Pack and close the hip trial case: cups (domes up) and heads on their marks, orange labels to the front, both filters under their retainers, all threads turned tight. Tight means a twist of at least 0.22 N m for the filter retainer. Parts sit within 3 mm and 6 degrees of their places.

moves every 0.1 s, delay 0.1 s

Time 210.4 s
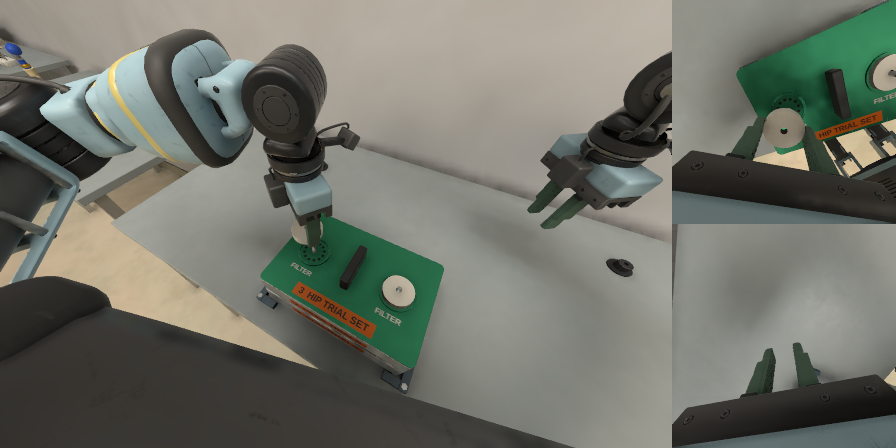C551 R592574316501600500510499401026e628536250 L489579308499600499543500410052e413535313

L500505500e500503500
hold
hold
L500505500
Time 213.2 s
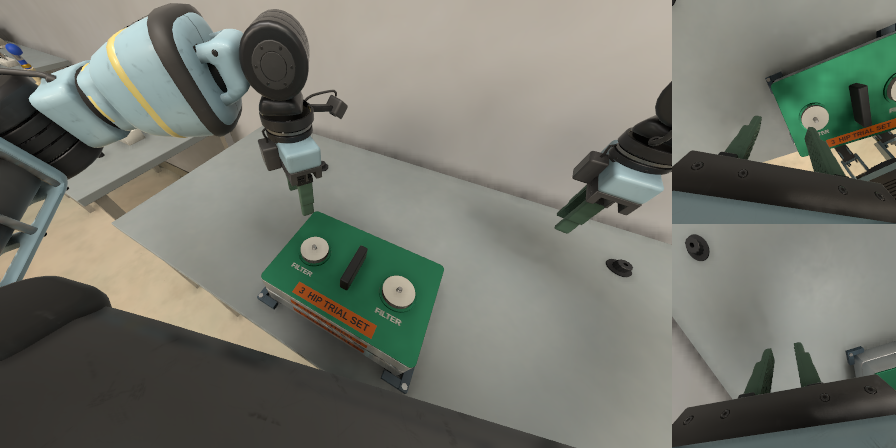C551 R604577315500600499435499424029e631536245 L483573325500600498544499410061e410533312

R518504499500533500500 L495498511
R517503499501533500500 L498499505
R517503499501533500503
R518503499500533500500
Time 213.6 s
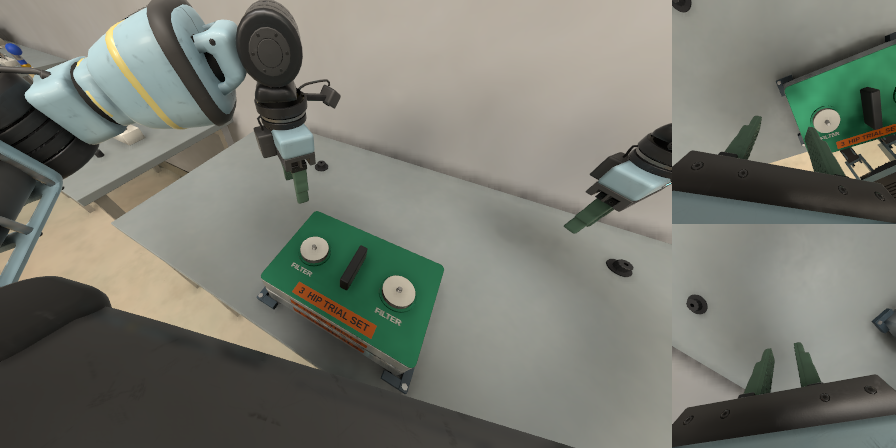C551 R612578315499600500406499465029e633537243 L482572330500600499544499410061e409533311

R518504500500533500500
R517504500500533500500
R517504499500533500500e503498493
R518503499500533500500
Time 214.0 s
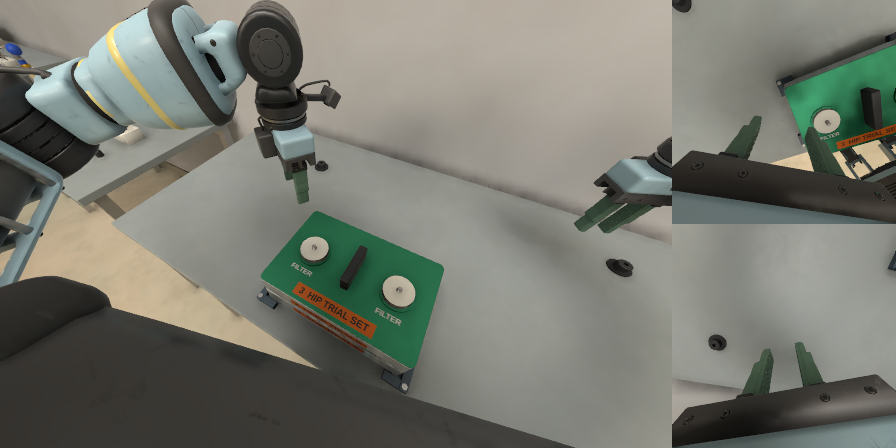C551 R619580315498600500401498514032e634538240 L482572329499600499544499410061e409533311

R518503499500533500500
R517503499500533500503
R517504499500533500500
R518504499500533500500
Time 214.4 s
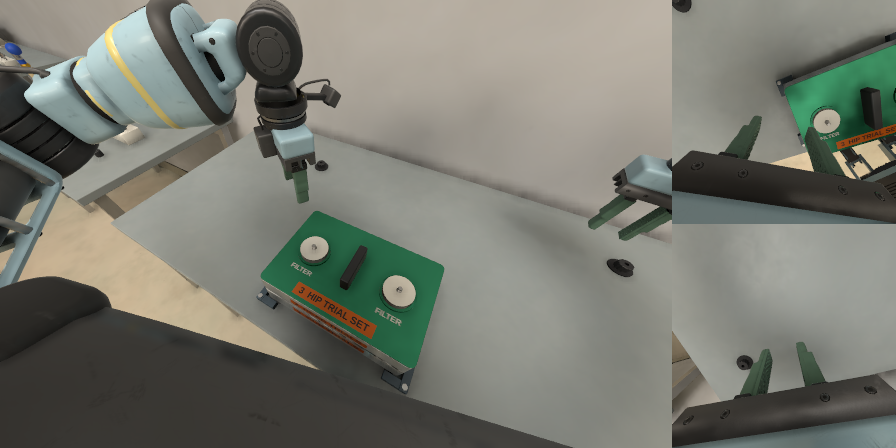C551 R627581314498600500420498560035e635538238 L482572329499600499544499410061e409533311

R518504499500533500500
R518503499500533500500
R518503499500533500500
R517504499500533500500
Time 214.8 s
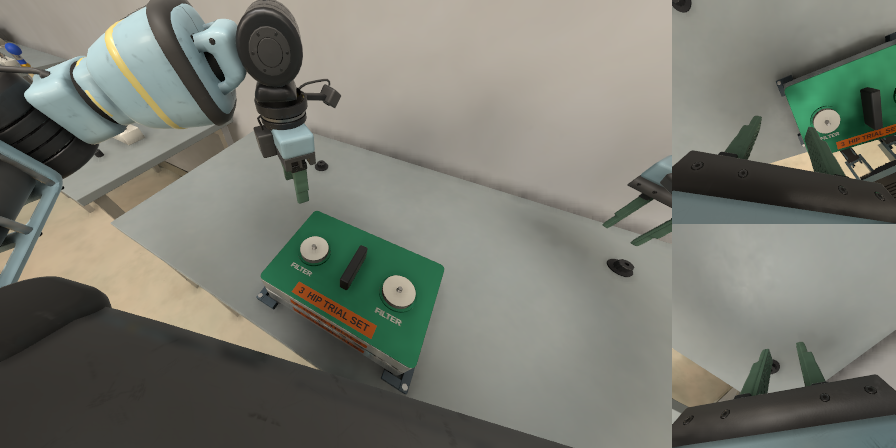C551 R635582314498600501459498591035e635539237 L482572329499600499544499410061e409533311

R517504500500533500503
R518503500500533499500e500497500
R517503499500533499500
R517503499500533500500
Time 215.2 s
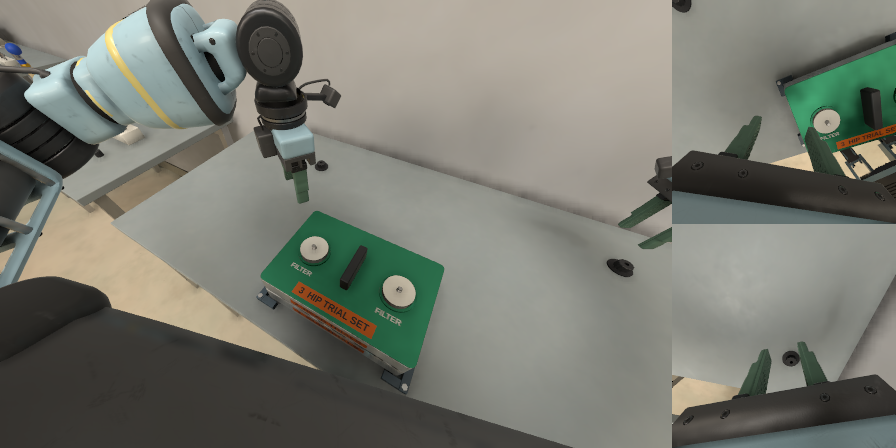C551 R643584314499600501508499600038e635539237 L482572329499600499544499410061e409533311

R518504499500532500500
R518504499500533500500
R517504499500533500503
R517504499500533500500
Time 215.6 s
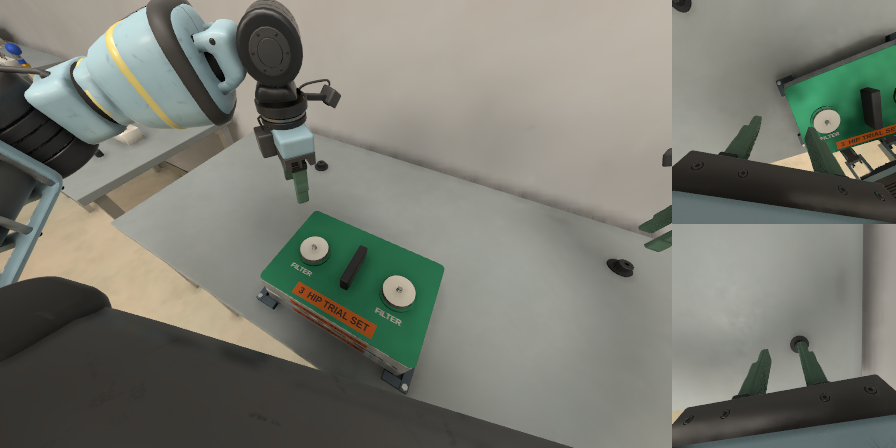C551 R650586313499600501555499583038e635539237 L482572329499600499544499410061e409533311

R516504499500533500500
R515506499500533500500
R513507499499532500500
R512508499499533500500
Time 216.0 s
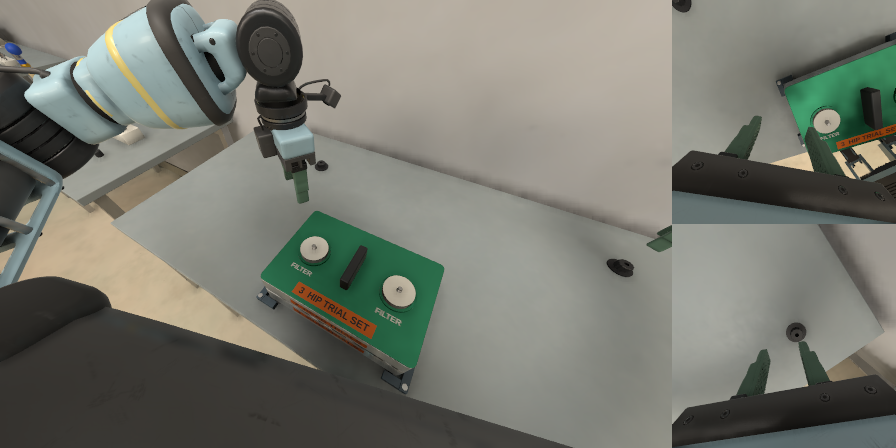C551 R657588313499600501588500547041e635540239 L482572329499600499544499410061e409533311

R512514500500528500500
R514523499500520500500
R513526499500511500500
R507523500
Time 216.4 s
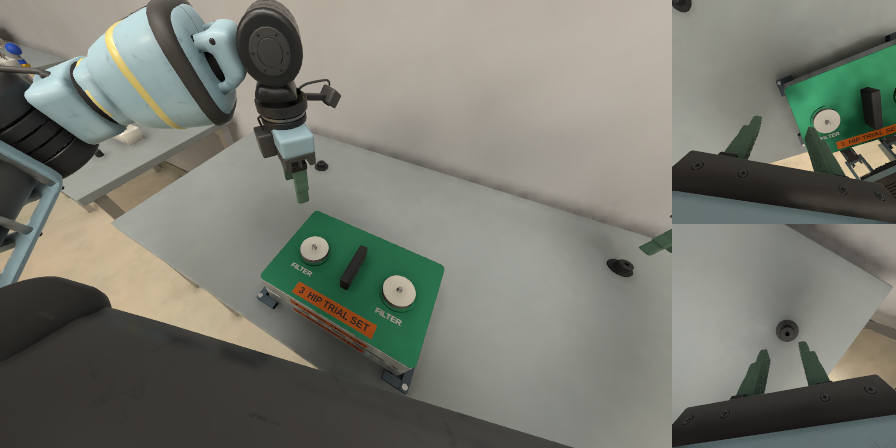C551 R663595312499600501599501511041e634543241 L482572329499600499544499410061e409533311

R502515500
R500506500
hold
R500500500
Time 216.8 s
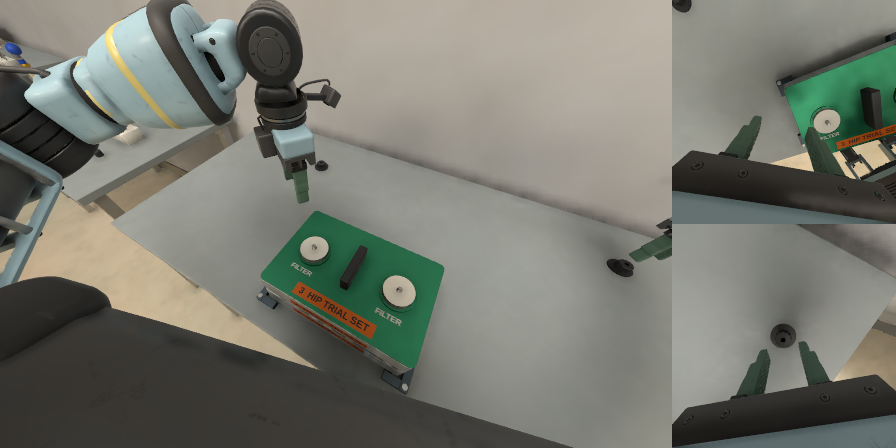C551 R664601313499600501599501510041e633545242 L482572329499600499544499410061e409533311

hold
R500503500
R500509500
R499517501
R499524502
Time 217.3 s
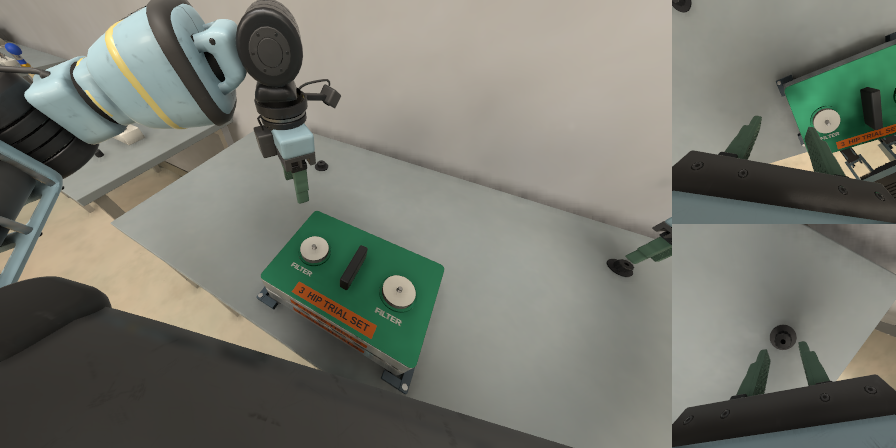C551 R664602313499600501599501510041e633546242 L482572329499600499544499410061e409533311

R499523502
R500517501
R500509500
hold
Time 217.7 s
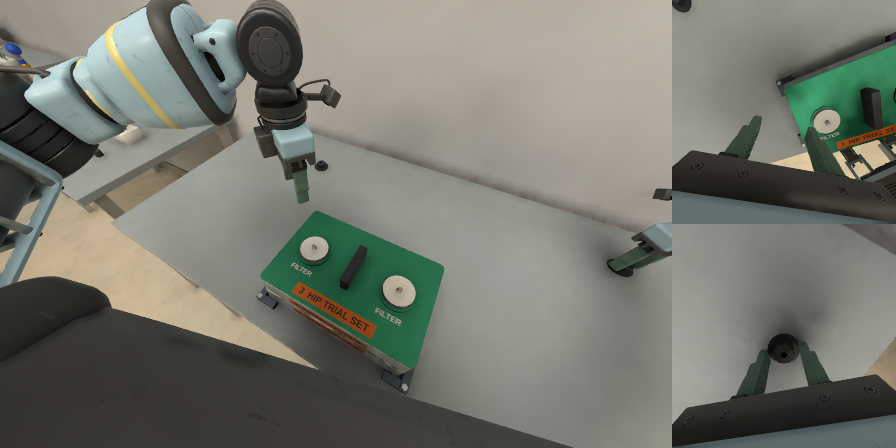C551 R664612313499600501599501510041e632550243 L482572329499600499544499410061e409533311

R500501500
R500500500500500500460
hold
hold
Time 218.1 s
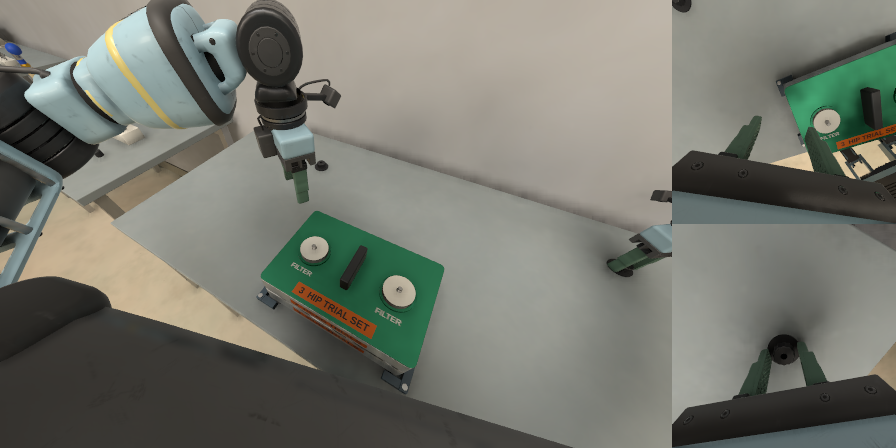C551 R664613313499600501599501510030e632550243 L482572329499600499544499410061e409533311

hold
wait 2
R500492500e501492499
R500480500
R500463500
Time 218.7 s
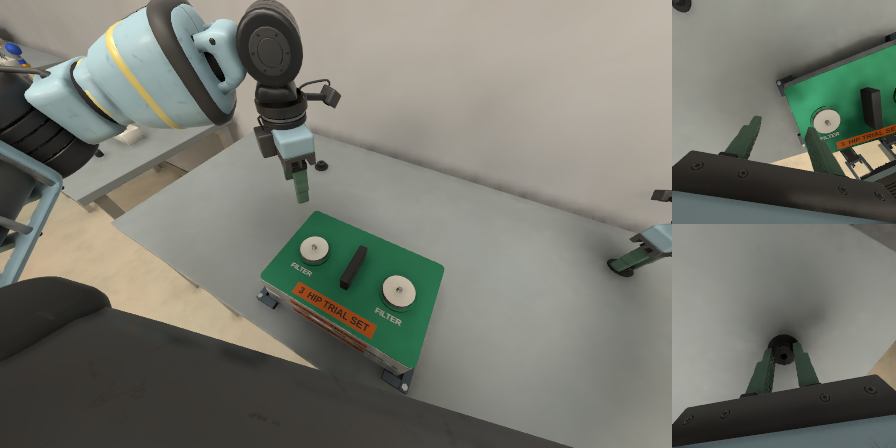C551 R664611313499600501599501510026e632549243 L482572329499600499544499410061e409533311

R500450500
R497440500
R493441499500499499500
R486453497499488500500
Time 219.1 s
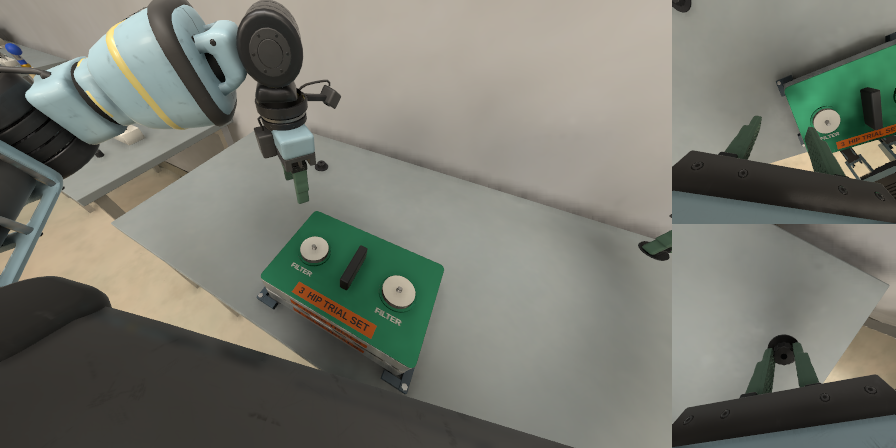C551 R663591313499600501599501510026e633541242 L482572329499600499544499410061e409533311

R480468496499475500500
R477480496499464500500
R477489496499458501500
R476495496499455501500
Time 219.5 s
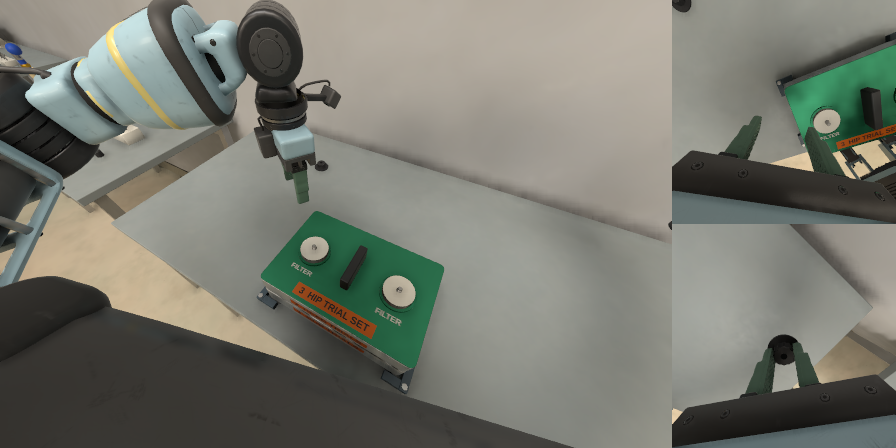C551 R656575312500600500590500543026e635535239 L482572329499600499544499410061e409533311

R474497495499454501500
R471499494499455500500
R470499494499455500500
R470500494499454501500e503498492
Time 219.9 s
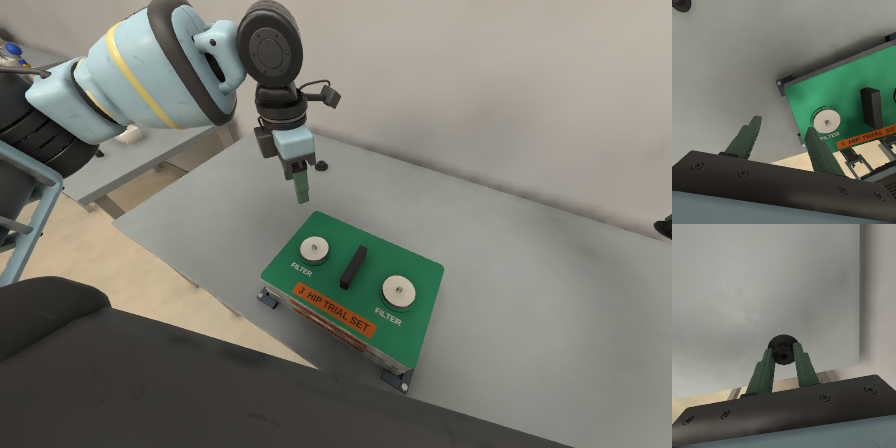C551 R644574309500600499543501590026e636535235 L482572329499600499544499410061e409533311

R469500495499454501500
R470500495499455501500
R470499495499454501500
R470500494499454501500
